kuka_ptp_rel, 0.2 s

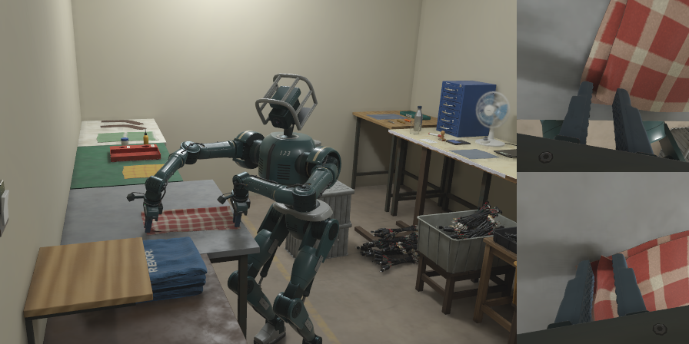R joints 96 15 -115 46 -85 86 -121, 624 -240 826, 0 -31 -95, -49 -83 27, 20. L joints 84 23 -89 115 90 -77 60, 331 -20 827, -11 -24 -96, -51 -82 26, 21. Torso joints 282. Base. Camera 1716 1321 1639, -72 -63 -29, -67 74 2

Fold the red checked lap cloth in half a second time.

R: PTP_REL {A1 -0.14, A2 0.02, A3 0.66, A4 0.21, A5 0.25, A6 -1.03, A7 0.46}
R: GRIP(22.7)
L: PTP_REL {A1 0.43, A2 0.41, A3 -0.23, A4 0.17, A5 -0.31, A6 -0.67, A7 -0.17}
L: GRIP(24.1)
